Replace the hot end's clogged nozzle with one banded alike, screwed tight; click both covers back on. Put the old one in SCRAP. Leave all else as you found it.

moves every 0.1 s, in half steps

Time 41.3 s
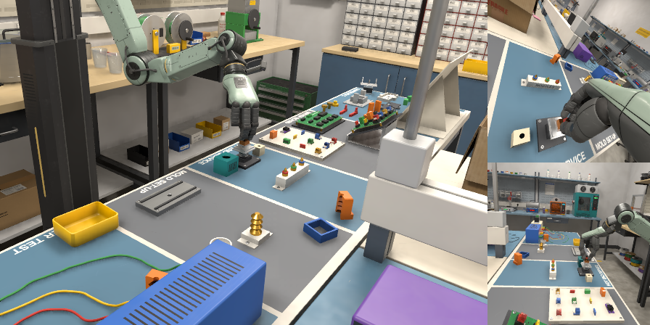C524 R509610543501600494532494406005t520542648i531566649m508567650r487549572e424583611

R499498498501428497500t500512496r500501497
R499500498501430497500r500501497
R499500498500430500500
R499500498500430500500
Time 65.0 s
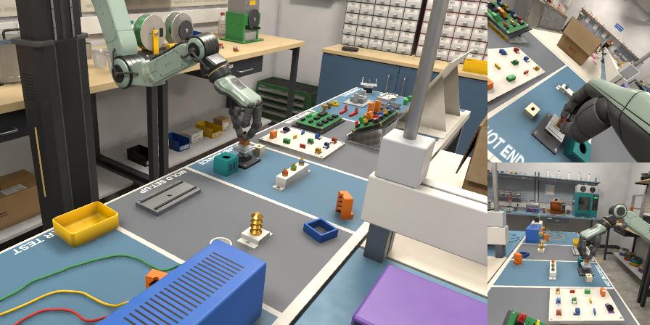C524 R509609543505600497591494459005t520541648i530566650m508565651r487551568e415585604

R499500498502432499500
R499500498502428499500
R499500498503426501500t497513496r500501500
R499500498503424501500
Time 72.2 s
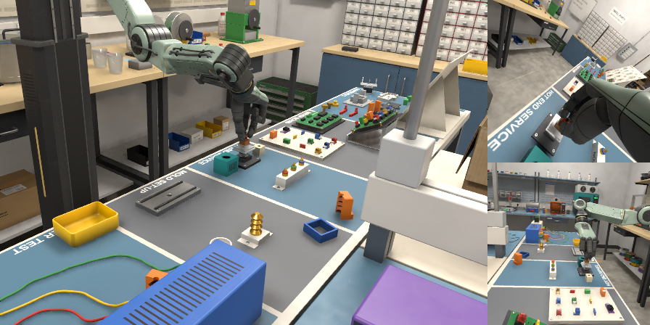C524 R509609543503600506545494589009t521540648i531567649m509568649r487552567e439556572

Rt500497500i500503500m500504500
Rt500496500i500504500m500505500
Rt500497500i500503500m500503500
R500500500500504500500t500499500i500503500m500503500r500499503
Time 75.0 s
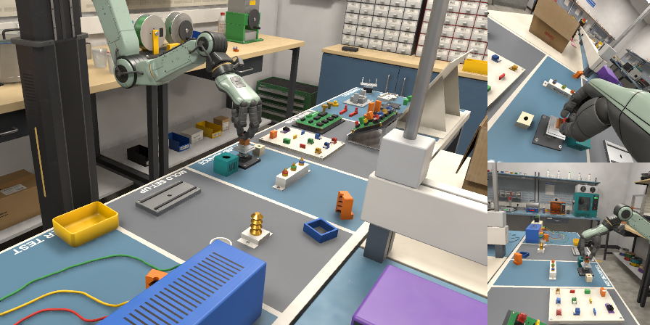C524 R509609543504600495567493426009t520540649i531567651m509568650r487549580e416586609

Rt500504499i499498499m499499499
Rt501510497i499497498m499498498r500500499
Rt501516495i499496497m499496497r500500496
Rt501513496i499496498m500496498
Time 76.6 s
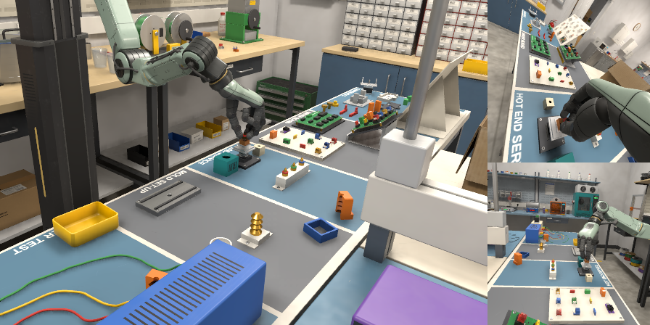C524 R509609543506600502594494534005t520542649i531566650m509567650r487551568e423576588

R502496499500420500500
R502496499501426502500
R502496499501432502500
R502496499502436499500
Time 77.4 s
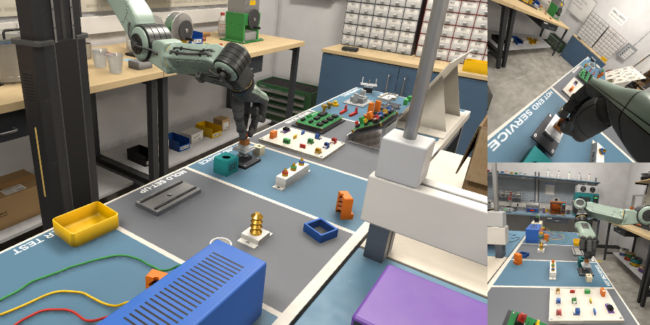C524 R509608543503600506545494589005t519542649i531566650m508567650r487551567e439556572

R500498500500500500500
R500492500i499495498
R500482500
R500478500
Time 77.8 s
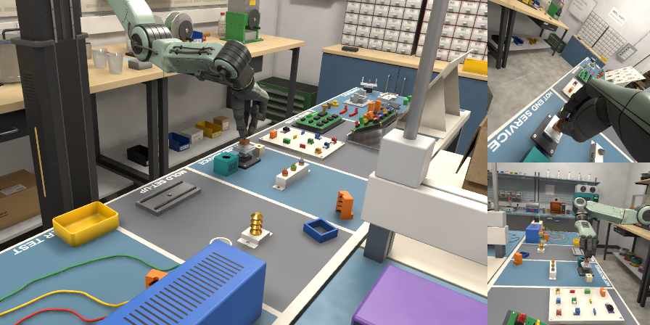C524 R509606543503600506545494589006t519542648i531566650m508568650r487551567e439556572

R500476500
R497468497
R492458490500504500500
R471466464497514499500
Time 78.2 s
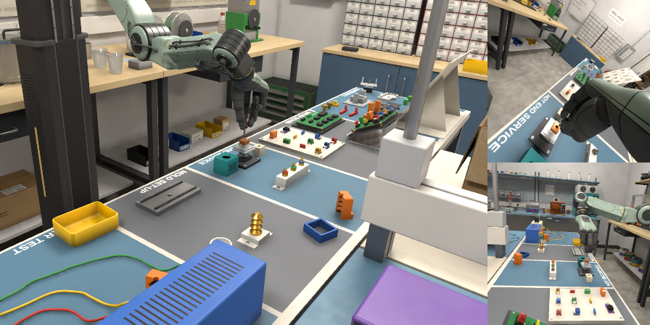C524 R508599542503600505546494588005t519542648i531566650m508568650r487551567e439555572

R446486438495526498500
R431498422495534498500t501511497m499495498
R429500418495534498500t500510498
R430500420495534498500t501511497i498494498m500494497
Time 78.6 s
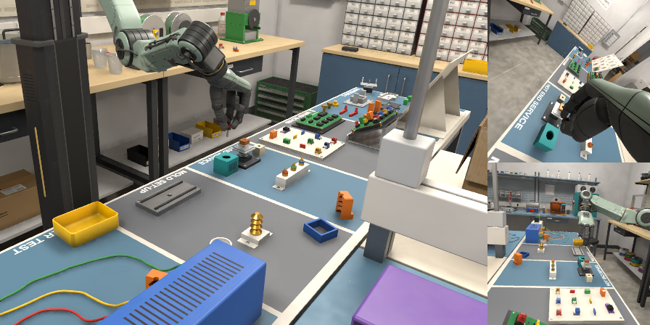C524 R495597526505600501565496576005t519542648i531566650m508568650r487551567e428560568

R433502421493534498500t501513496i498493498
R433500421493534498500m500493497
R430500420493532498500
R429500418493532498500t501512496m499494497
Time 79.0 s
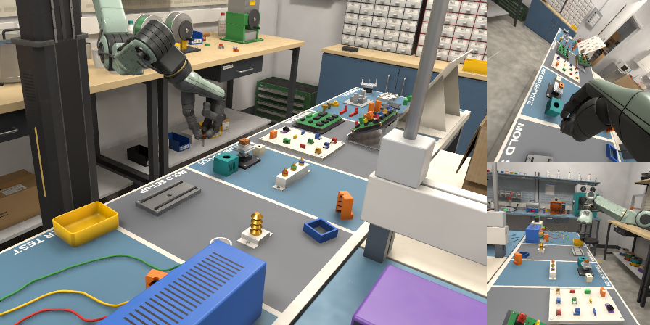C524 R479597508507600495582498557005t519543649i531566650m508567650r487551567e417562564

R432500419493534498500t500510497i499494498m500495498
R433500421493534498500t501511497
R433500421493534498500t501512496i498493497m500494497
R432498419493534498500t501513496
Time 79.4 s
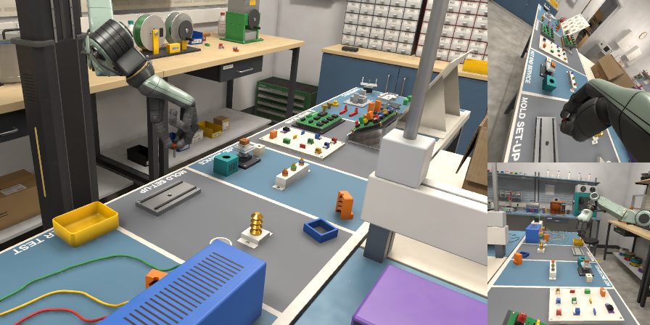C524 R464598490506599489594498533005t519542649i531566650m508568650r487551567e407562560

R432498419493534498500
R432500419493534498500
R433502421492534497500
R435500420492534497500
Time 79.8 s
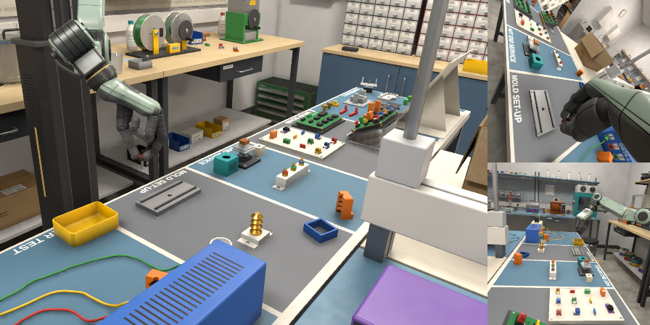C524 R449598471504598483600497508005t519542649i531566650m508567649r487551567e399560556

R435498420491534499500
R434498418491534499500
R435502420493534498500
R443520430493530498500
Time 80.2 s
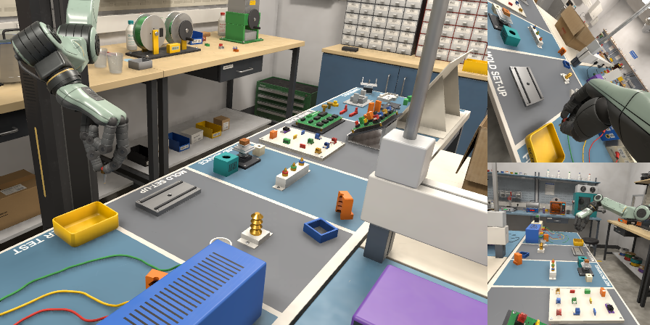C524 R434598453500598478598495482005t519542649i531566650m508567649r487551567e393555551

R456544447493522498500
R475552469496514500500
R491546488
R502530499
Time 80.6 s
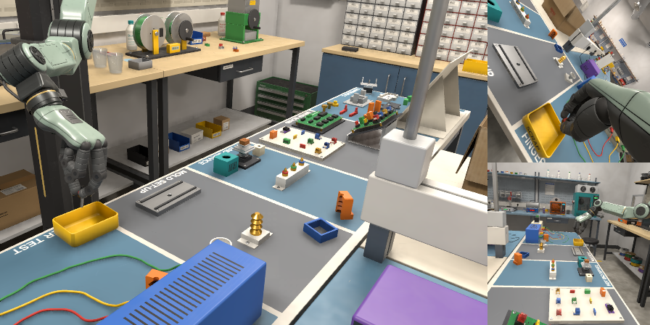C524 R427607445499597476595494471005t519542649i531566650m508567649r487551567e390553549

R503512503t501512496i499494498
Rt500509497i499495498m500496498
hold
hold
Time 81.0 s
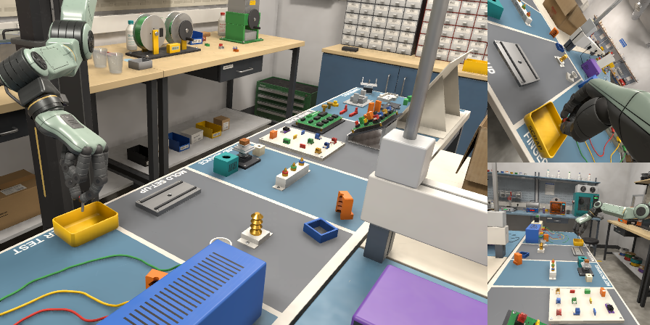C524 R427609445498597475595494471005t519542649i531566650m508568649r487551567e391553549

R501518502
R500532504
R498536507
R500534504
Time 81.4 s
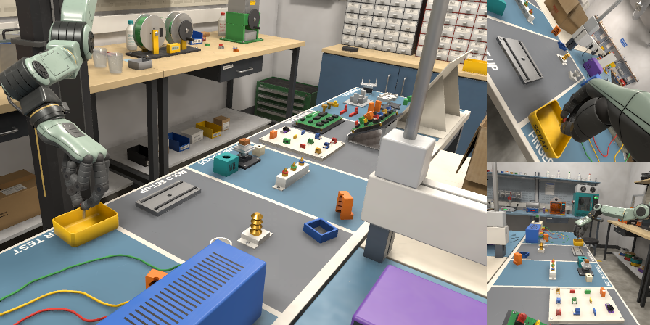C524 R427614446498597475595494471006t519542648i531566650m509568649r487551567e391554550

R499532503
R500528500
R500516500
R500504500
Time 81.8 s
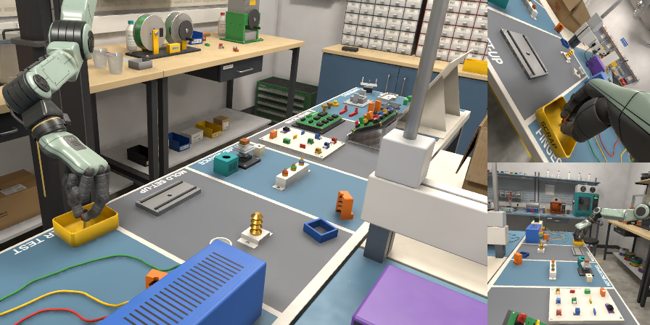C524 R427620446498597475595494471006t519542648i531566650m509568649r487551567e391554549

hold
hold
Rt501505499i499498499m500498499
Rt500501500i500499500m500499500
Rt500499500i500501500m500501500
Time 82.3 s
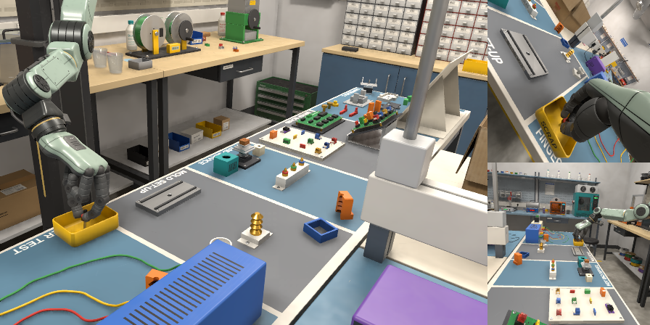C524 R427620446498597475595494471007t519541649i531567650m509568650r487551567e391554549

hold
Rt500499500i500501500m500501500
Ri500501500m500501500
Rt500495500i500506500m500506500r500500501
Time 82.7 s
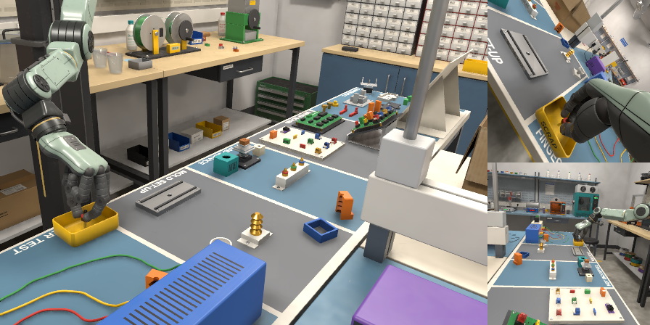C524 R427620446498597475595494471010t519539649i531568650m509570650r487551567e391554549

Rt501494500i500510500m500509500r500498506
Rt501496500i500508500m500506500
Rt501499500r500499506
Rr500499507
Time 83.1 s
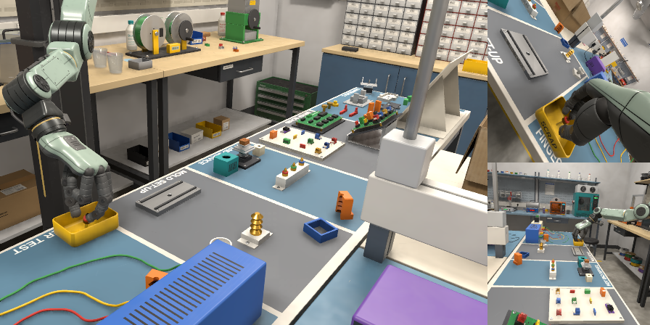C524 R427620446498597475595494471023t519535649i531577650m509577650r487549574e391554549

Rr500499506
R500488500
R500466500r500500502
R508442505t500497500i500503500m500503500
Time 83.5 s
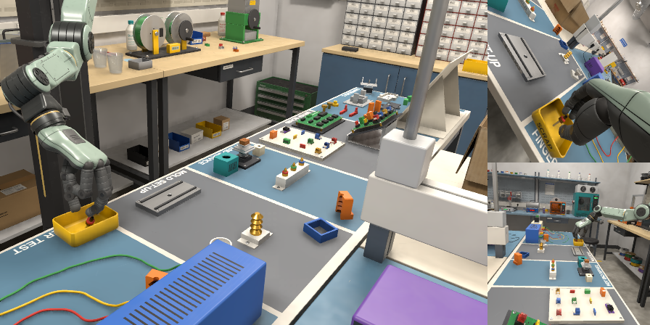C524 R427615446498597475595494471022t520535649i531577650m509577650r487548579e390554550

R520424514i500504500m500504500
R544434526502504499500t500497500
R569462540506508498500
R585488548507510497500
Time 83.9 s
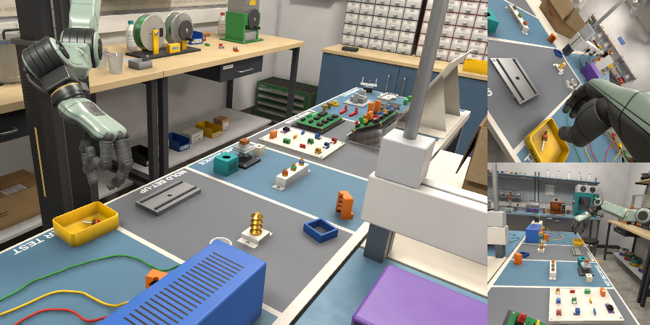C524 R441604454499598478594494466030t519532649i531581650m509581650r487548580e397561556

R591496551506510498500
R589500553505508496500
R589500553505508496500
R589500551505508496500
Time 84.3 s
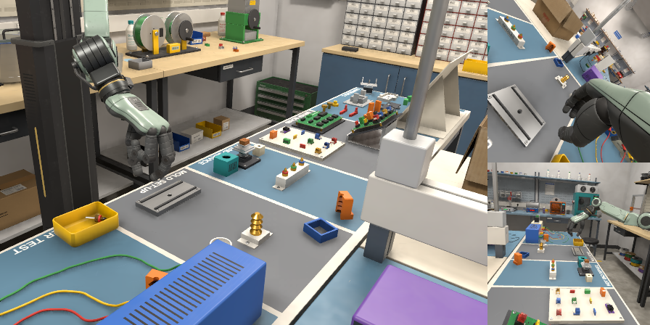C524 R458603465499598481591493460030t519532649i531581650m509581650r487549580e403566563

R589500551505510496500
R589502551506510498500
R589500551506508498500
R589500553505508496500
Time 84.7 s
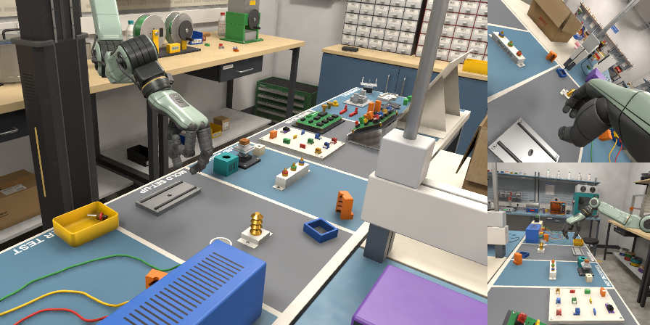C524 R478604476500599485588493453030t519532649i531581650m509581650r487549580e412568569

R589498551505508496500
R589498551505508496500
R589498551505510496500
R587500552505510496500
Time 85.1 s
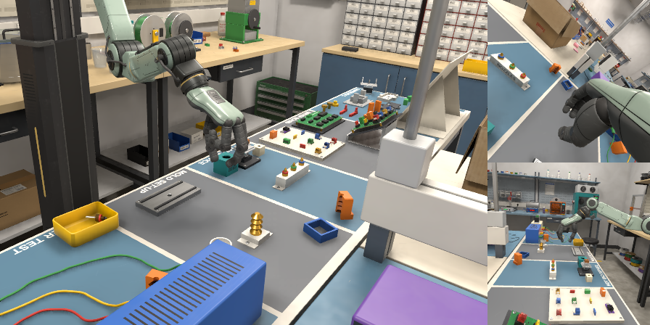C524 R498604488502599489584493447030t519532649i531581650m509581650r487549580e421569574

R589500551503508497500
R589500551503508497500
R587500552505508496500
R587500552505508496500
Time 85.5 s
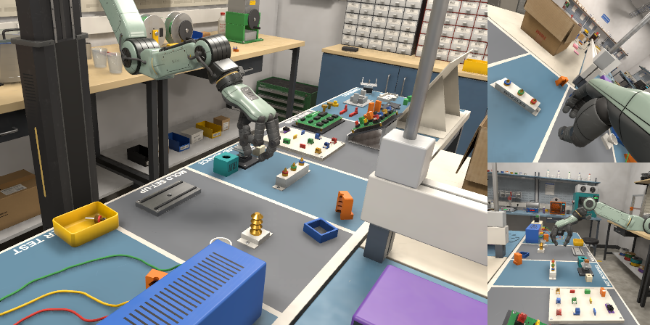C524 R518604499504600492580493441030t519532649i531581650m509581650r487549580e430567579

R589500551506508498500
R583506547506508498500
R567518540503508497500
R546530529501506497500
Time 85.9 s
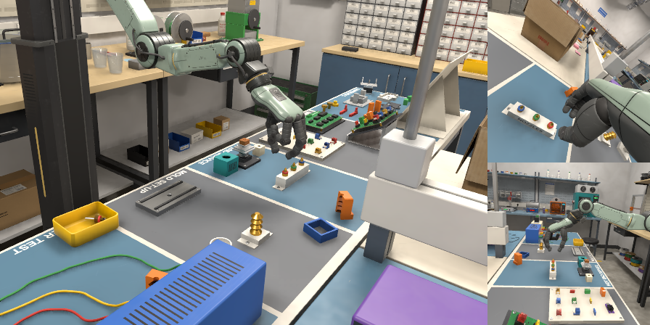C524 R534607509504600495577494436030t519532649i531581650m509581650r487549580e440563582

R523536515501502497500
R508528503
R500514500
R498504501
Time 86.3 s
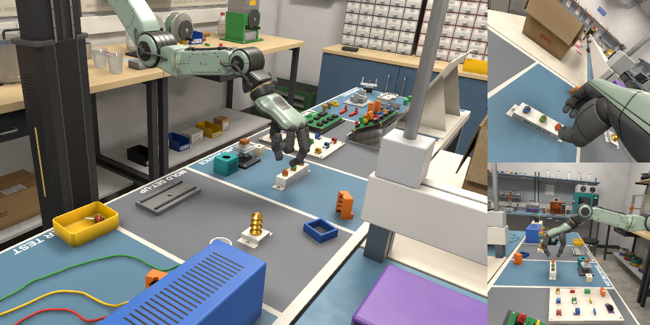C524 R536612510505600496576493436030t519532649i531581650m509581650r487549580e441562583

hold
R500500500
hold
hold
hold
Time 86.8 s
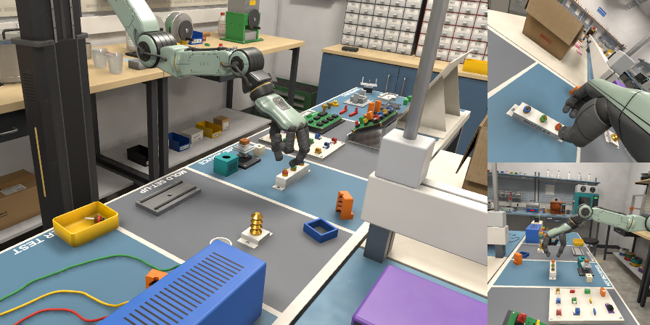C524 R536612510505600496576493436030t519532649i531581650m509581650r487549580e441562583

R499512498t500502500
R497524499t500506499i499498500m499498500r500500499
R498528501t500502500i500499500r499500500
R500528500t500502500m500499500r499500500
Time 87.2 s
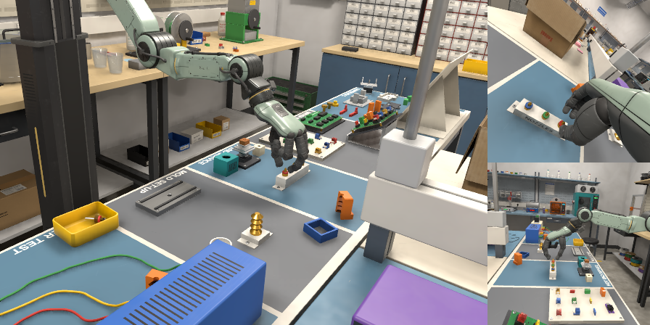C524 R536617510505600496576493436025t519535649i531580650m508579650r486548579e441563583

R500524500t501505499i500498500m500498499r500500499
R500520500t500501500m500497500r501500500
R498512501t500502500i500499500m500499500
Rt500505498i500497499m500497499r500500498
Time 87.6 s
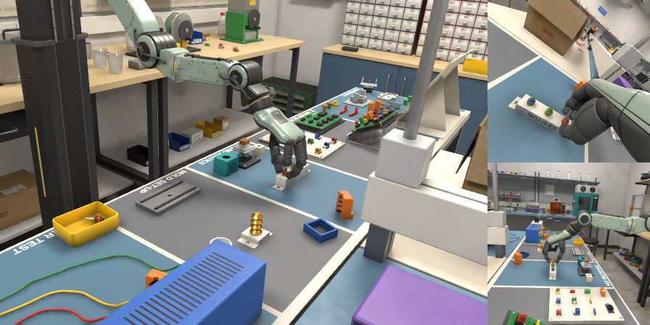C524 R536620510505600496576493436021t520537648i531578650m508577650r487548579e441563583

R500500500t500499500i500501500m500501500r500500501
Rt500502500i500498500m500498500r500500499
Rt500505499i499497499m500497499r500500497
Rt501511497i499494499m500494498
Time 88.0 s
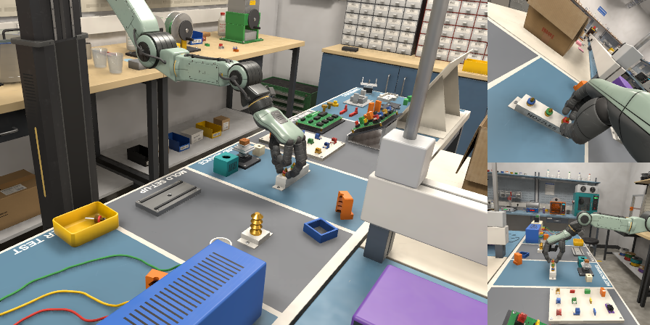C524 R536621510505600496576493436014t520541648i530575649m508574649r487549577e440563583

Rt501511497i499495499m500495498r500500496
Rr500500497
Ri500498500m500498500r500500497
Rt501508498i500497499m500498500r500501497
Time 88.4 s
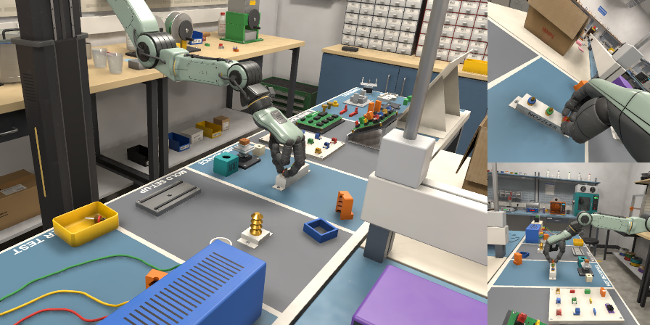C524 R535621510505600496576493436008t520544647i530572649m508570647r487549573e440563583

Rm500498500r500501497
Rt501509497i500497499m500498500r500501497
Rt501510497r500501497
hold
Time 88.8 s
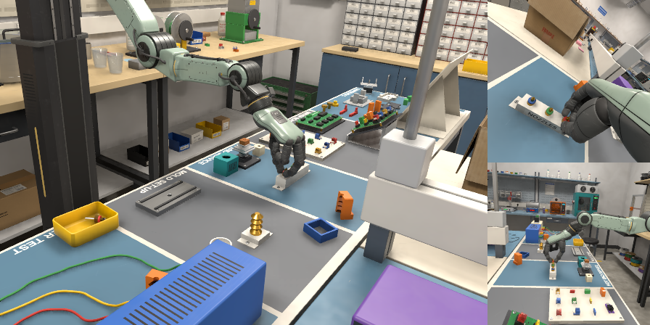C524 R535621510505600496576493436007t520544647i530571648m508569648r487550569e440563583

Rm500498499r500501498
R504498499r500502499
R504496499t501510497
Ri499497500
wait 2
Rt501511497i500497499m500497500
hold
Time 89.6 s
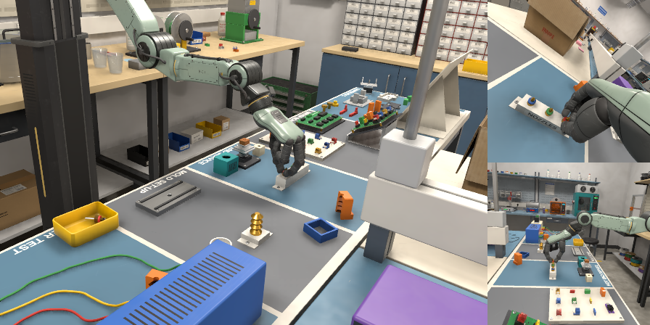C524 R536620510505600496576493436007t520544647i530570649m508569648r487552567e440563583

hold
Rt502512496i500496499
hold
hold
R502486499i499497499
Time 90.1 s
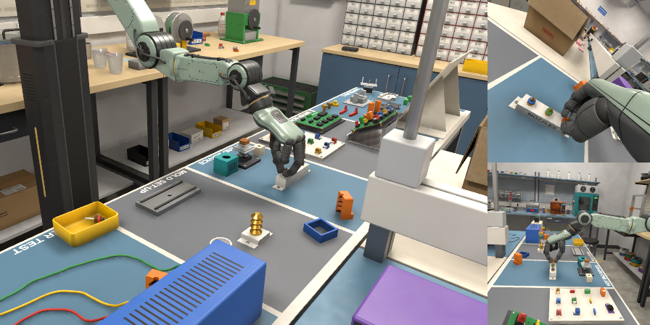C524 R535620510505600496576494436006t520544648i531570649m508568649r487552567e440563583

R502476499m500497498
R502470499t501510497m500498499
R502470499t499500500i500501500m500501500r500499501
R500460500t499496502i500502501m500502502r500499502
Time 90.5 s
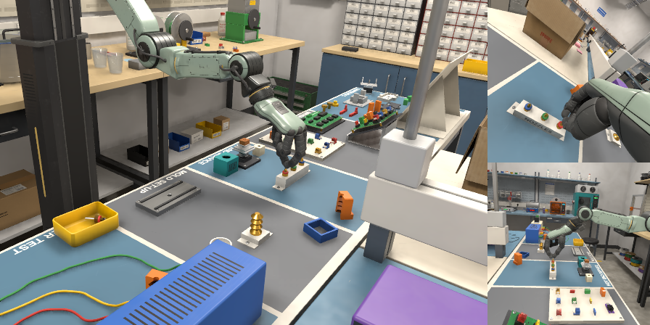C524 R536613510505600496576493436000t521552645i530568648m508567647r487552568e440563583

R498462501t498489504i501505502m500504503r500497506
R498480501t499494503i501501502m500500502r500497511
R500496500t499499502i501497501m500497501
Rt500504501i500495500m500495500
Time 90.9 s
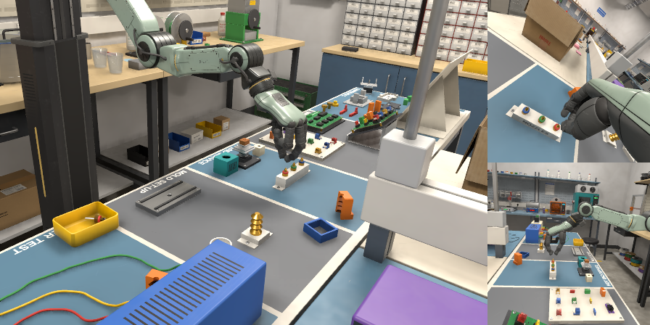C524 R536609510505600496576493436003t519546649i531568650m508567650r487548579e441563583

R500500500t500505500i500493500m500495500r500500502
R500502500t500497500i500502500m500503500
R500512500t500492500i500506500m500508500
R500522500t500488500i500511500m500512500
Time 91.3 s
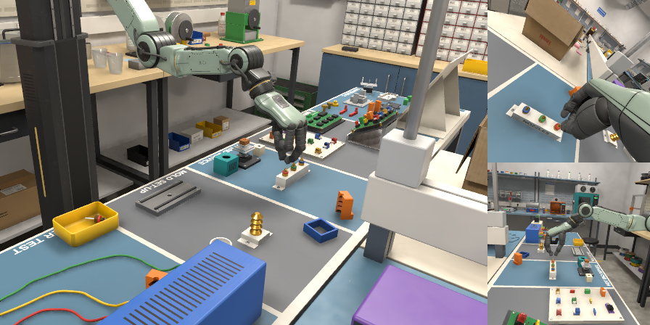C524 R536611510505600496576493436007t519543649i531570650m508570650r487548580e441563583

R500526500t500489500i500511500m500511500
R502526499
R502526499t500496500
R500526500t500501500i500498500m500499500
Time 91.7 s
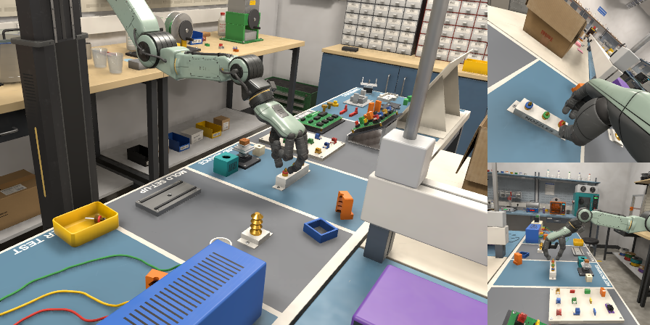C524 R536617510505600496576493436025t519534649i531579650m508578650r487548580e441562583

R500524500m500498500
R500520500i500498500
R500510500
hold
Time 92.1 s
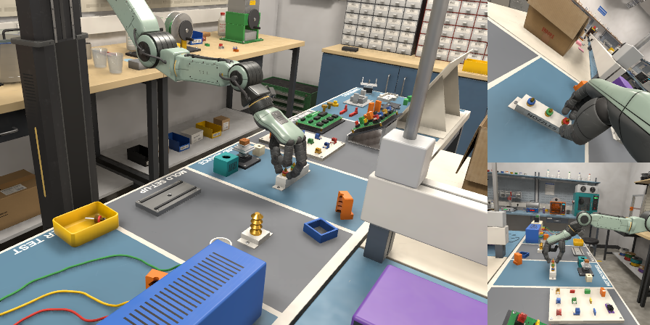C524 R536621510505600496576493436021t519536649i531576650m508577650r487548580e441562583

hold
Rt500503500i500496500m500497500
Rt500505500i500494500m500495500
Rt500505500i500494500m500495500
Rt500505500i500493500m500495500
